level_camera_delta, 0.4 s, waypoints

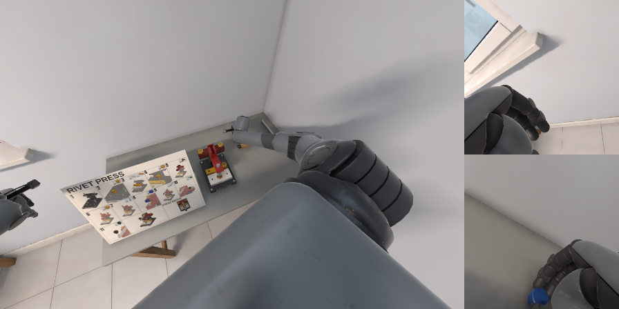R 20 735 662, 0 100 0, -14 0 99, 16, tips 17 34 121, 25 67 124, 6 66 123, -13 41 58. L -685 535 145, -9 98 -17, 85 -1 -52, 35, tips 16 -21 124, 26 -72 125, 6 -73 125, -13 -40 67. Base. Head -39 55. Camera 1534, 0 82 57, 100 0 0

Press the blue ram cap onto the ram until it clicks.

R500460480500499500486t504528487i499483495m500485494r500503498 L500500500500500500499t500500500i500500500m500500500r500500500 B500500500
